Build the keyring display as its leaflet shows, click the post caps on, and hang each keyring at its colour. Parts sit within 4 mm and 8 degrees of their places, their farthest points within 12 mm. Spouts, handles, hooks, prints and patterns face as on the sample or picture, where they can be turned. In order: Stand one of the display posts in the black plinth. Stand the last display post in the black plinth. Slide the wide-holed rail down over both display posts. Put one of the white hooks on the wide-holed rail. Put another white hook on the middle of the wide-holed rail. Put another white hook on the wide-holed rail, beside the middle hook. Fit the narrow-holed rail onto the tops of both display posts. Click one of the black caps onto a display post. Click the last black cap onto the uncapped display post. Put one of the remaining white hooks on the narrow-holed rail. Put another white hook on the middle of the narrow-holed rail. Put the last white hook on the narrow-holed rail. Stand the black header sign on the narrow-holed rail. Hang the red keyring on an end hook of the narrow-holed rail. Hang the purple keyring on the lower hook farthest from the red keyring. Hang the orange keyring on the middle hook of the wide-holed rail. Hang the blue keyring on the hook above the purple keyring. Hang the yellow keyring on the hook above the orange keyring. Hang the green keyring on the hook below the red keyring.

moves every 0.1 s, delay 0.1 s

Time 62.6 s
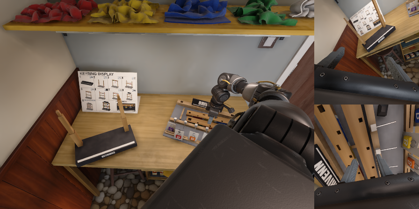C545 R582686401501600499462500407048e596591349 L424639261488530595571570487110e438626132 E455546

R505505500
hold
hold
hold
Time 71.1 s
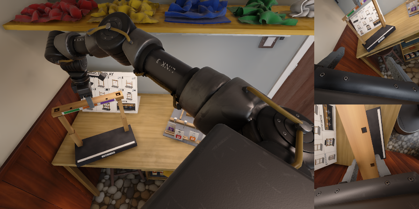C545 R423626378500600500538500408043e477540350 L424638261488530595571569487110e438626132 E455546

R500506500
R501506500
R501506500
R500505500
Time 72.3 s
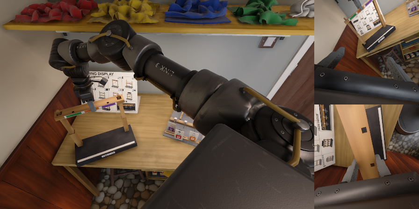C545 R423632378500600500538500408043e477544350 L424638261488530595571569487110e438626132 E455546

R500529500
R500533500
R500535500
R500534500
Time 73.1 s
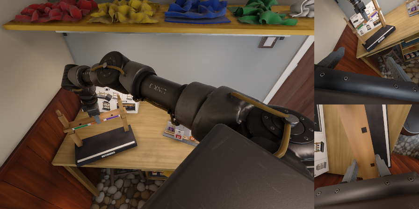C545 R423656377500600500538500408043e473562345 L424638261488530595571569487110e438626132 E455546

R500520500e496517491
R500512500
R500505500
hold
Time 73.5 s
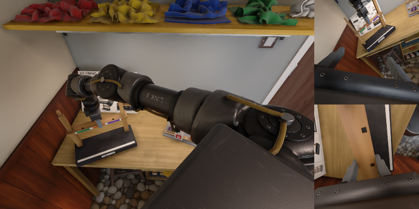C545 R423664377500600500538500408043e471570342 L424639261488530595571569487110e438626132 E455546

R500500500
hold
hold
R500500500500500500515
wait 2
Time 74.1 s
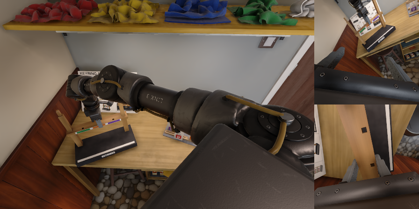C545 R423664377500600500538500408047e471570341 L424639261488530595571569487110e438626132 E455546

hold
R500495500
R500484500
R503471500
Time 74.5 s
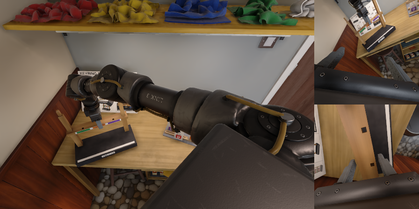C545 R423663377500600500538500408058e471570342 L424639261488530595571569487110e438626132 E455546

R507462499500499499500
R519458494500497498500
R535458488500495497500
R551461484500493497500
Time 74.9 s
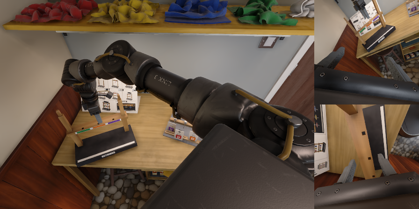C545 R427649376501600501540500409058e477557350 L424639261488530595571569487110e438626132 E455546

R563468482499492496500
R570477483499491496500
R574484485499490495500e560478527
R575490487499489494475e556483521
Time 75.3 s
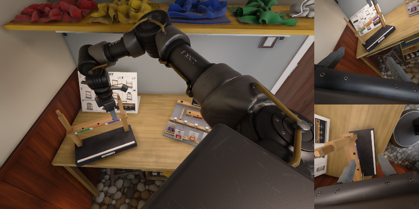C545 R450637370505600501550499414058e499543366 L424638261488530595571570487110e438626132 E455546

R575496490498488494500e555488517
R577500493498487494500
R578504496499487494500
R577507498500487494500
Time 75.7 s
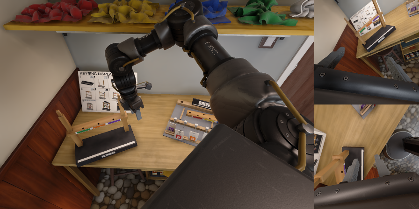C545 R479635367511599502563494423034e521538373 L424639261488530595571569487110e438626132 E455546

R576511500501487495500
R574512502502487495500
R574515503502488496500e558508499
R572517504503488497500
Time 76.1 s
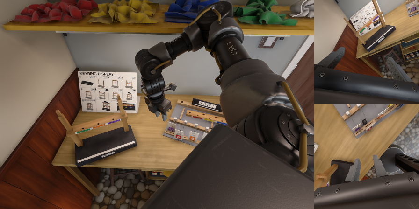C545 R508639367517598507575491435033e543540376 L424639261488530595571569487110e438626132 E455546

R572519504504489497500
R571521505505489498500
R570523505505489498500
R569526505505490499500e577528470
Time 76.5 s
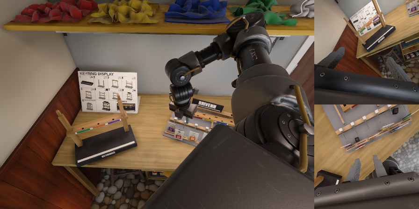C545 R535647369518597514584492447033e567545373 L424639261488530595571569487110e438626132 E455546

R568528505506491499500e578529461
R568529505507492500500e575523452
R568529506507493500500e567512450
R565531506507493500500e554501454
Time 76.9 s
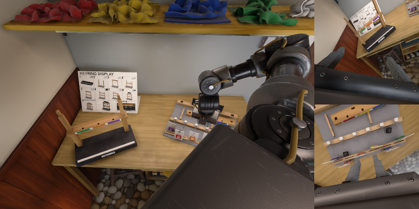C545 R561658372516596523590495456033e597555359 L424638261488530595571570487110e438626132 E455546

R565533506507494500500e540493461
R564534507506495500500e524487477
R563536508505496501500e510490490
R558537508504497501500e497498506
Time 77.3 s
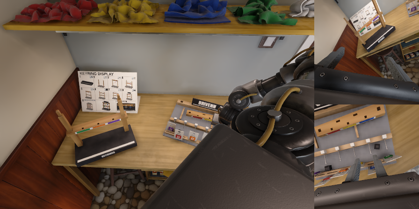C545 R586670374515594532593498462033e613554345 L424638261488530595571569487110e438626132 E455546

R551538508e488509514
R539536507501500501500
R526530506
R513519504
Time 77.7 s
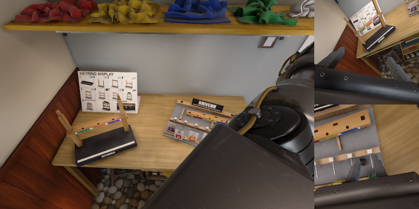C545 R605684377514593534593499464033e610556348 L424639261488530595571570487110e438626132 E455546

R505509501
hold
hold
R500500500
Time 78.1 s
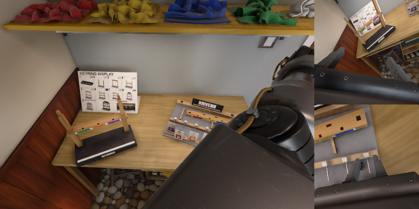C545 R608688378514593535593500464033e607560351 L424639261488530595571569487110e438626132 E455546

R500501501
R500506502
R501511503
R501514504
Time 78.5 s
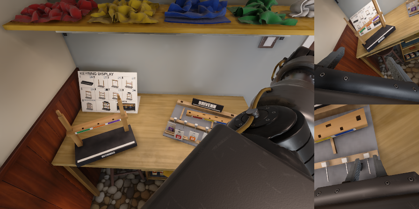C545 R608689378514593535593500464033e607560351 L424639261488530595571570487110e438626132 E455546

R502514505
R502513505e495514502
R502512504
R502508503
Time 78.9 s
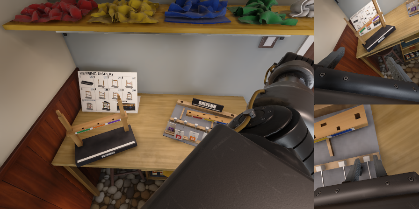C545 R609694380514593535593500463033e603565353 L424638261488530595571569487110e438626132 E455546

hold
hold
R499500499500501500467
hold
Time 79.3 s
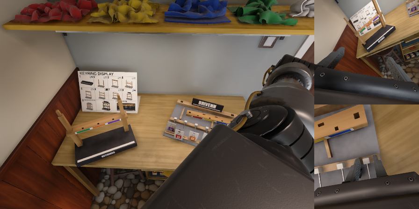C545 R609696381514593535593500463033e603568353 L424638261488530595571570487110e438626132 E455546

hold
hold
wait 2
R500489500
R499478500
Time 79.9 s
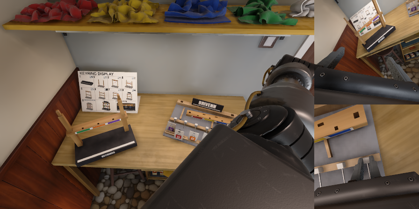C545 R609696380514593534593500463015e603568353 L424638261488530595571570487110e438626132 E455546

R492469502500499500500
R480467503500498500500
R461467505500497501500
R444470506499497501500
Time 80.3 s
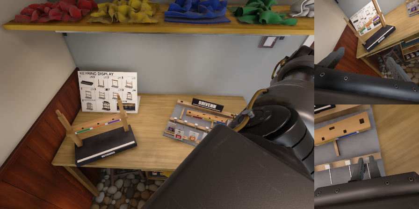C545 R605686381514593535593500464015e607559350 L424638261488530595571570487110e438626132 E455546

R432474507499497501500
R429477507498497500500
R427480506498497500500
R427482504498497501500
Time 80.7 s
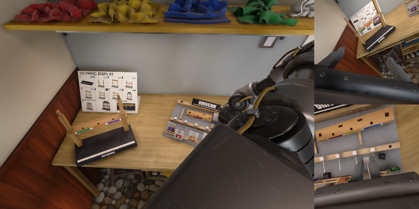C545 R582675383511593534595500467015e607556351 L424638261488530595571570487110e438626132 E455546

R426483502498496501500
R426484501497496501500
R426485499497495500500
R426487497498495500500e447519529
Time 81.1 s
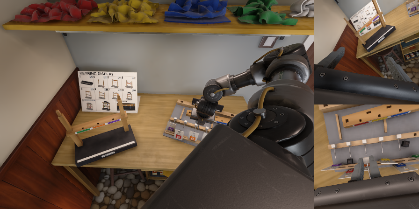C545 R554669384508594532596501472015e597563359 L424638261488530595571570487110e438626132 E455546

R425487494499494501500e441516527
R425488492499493501500e438513525
R426489489499492501500e434510521
R425490487499491501500e427499520
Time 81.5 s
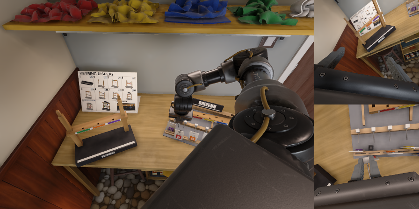C545 R526664382505595530598501480015e576569369 L424638261488530595571569487110e438626132 E455546

R425490485500491500500e421486519
R426489486501490500500e418477514
R426488486501489500500e419477506
R426488487501487500500e424479499
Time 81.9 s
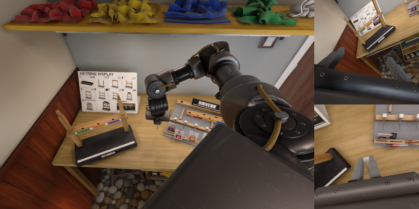C545 R497660377501595531600502492015e546566375 L424639261487530595571570487110e438626132 E455546

R426488488502487500500e430487493
R427488489502487500500e437491489
R426488490502487500500e439494484
R425487492503486501500e443495481
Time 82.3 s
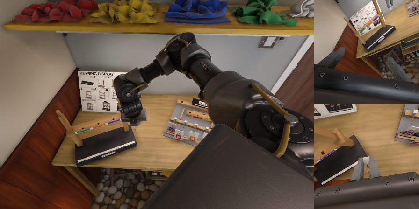C545 R469656372496595532600501508015e519560373 L424639261488530595571570487110e438626132 E455546

R425488493503487500500e444493478
R426488494503488500500
R425488495502489500500
R426489496502490500500
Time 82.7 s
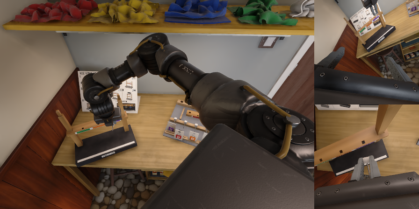C545 R440651369490594534597500526015e496558365 L424638261488530595571569487110e438626132 E455546

R429492496501491500500
R436496497501493501500
R450503498501496501500
R468509499501498501500
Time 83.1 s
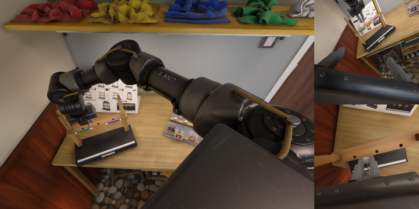C545 R413648367487593534593500537015e477558350 L424638261488530595571569487110e438626132 E455546

R485512500
R496511501
hold
hold
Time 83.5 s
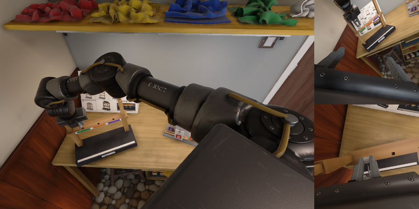C545 R404651367485593534592500539015e470562342 L424638261488530595571569487110e438626132 E455546

R501501500
hold
hold
hold
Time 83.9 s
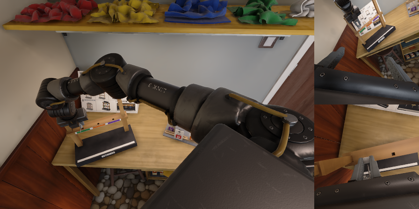C545 R404652367485593534592500539015e470562342 L424638261488530595571569487110e438626132 E455546

hold
R501502499
R501504498
R501505498
R501506499
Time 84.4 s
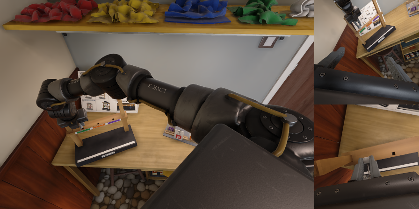C545 R404653366485593534592500539015e470563342 L424638261488530595571569487110e438626132 E455546

R501506499500499500500
R500506500
R500506500
R500507500
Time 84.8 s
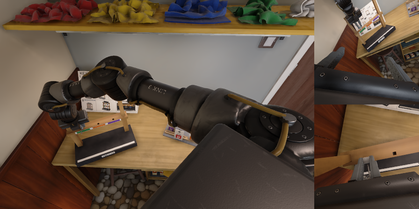C545 R404655366485593534592500539015e470564342 L424638261488530595571570487110e438626132 E455546

R500508500
R500509500
R500509500
R500509500
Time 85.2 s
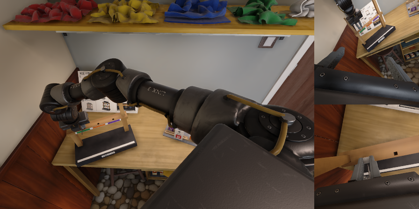C545 R404657366485593535592500539015e469566341 L424638261488530595571570487110e438626132 E455546

R500507500
hold
hold
R500503500
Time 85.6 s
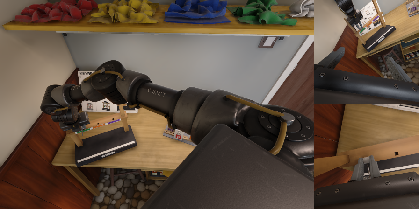C545 R404658366485592535592500539015e469567341 L424638261488530595571570487110e438626132 E455546

R500503500499500499515
R500502500
hold
R500500500
R501497499
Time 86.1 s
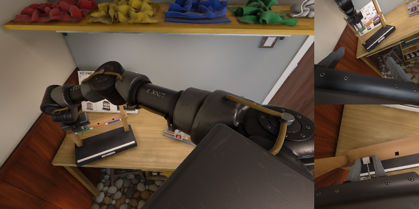C545 R404659366486593534592499539030e469567340 L424638261488530595571569487110e438626132 E455546

R502488496
R504479493
R510476492
R519480494 L500500500
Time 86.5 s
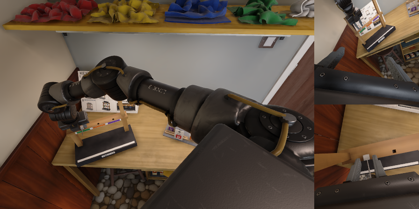C545 R405654364486593534592500539030e470564342 L424638261488530595571569487110e438626132 E455546

R536492497500501500500
R552503502500502501500
R565513505499505501500
R572517507498507501500
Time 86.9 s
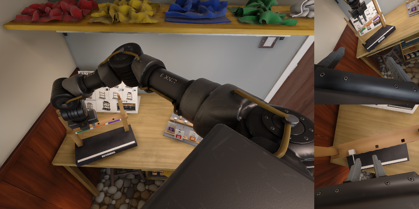C545 R420651364485593535593500538030e480560353 L424638261488530595571569487110e438626132 E455546

R575519507498509500500
R575518507498510501503
R575518507498512501500
R576517509498513501500
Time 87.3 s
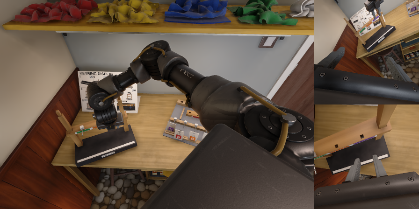C545 R448658367488593534596503526033e501564366 L424638261488530595571569487110e438626132 E455546

R576516510498513501500e559505517
R575513510498513501500e562503514
R576511510497513501500e566501510
R576509510497513501500
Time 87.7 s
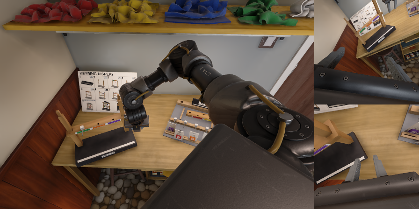C545 R477664370492594534599505509033e524567374 L424639261488530595571569487110e438626132 E455546

R576507510497513501500
R576506510496512500500
R576505510496512500500
R576504511496511500500
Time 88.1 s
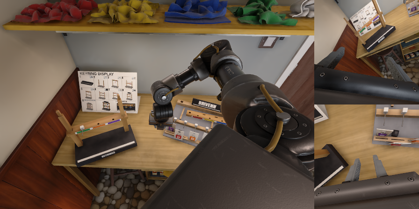C545 R506667375497595530600506492033e552567375 L424639261488530595571569487110e438626132 E455546

R577503510497510499500
R576503510497509499500
R576505508497509499500
R576506508497508499500
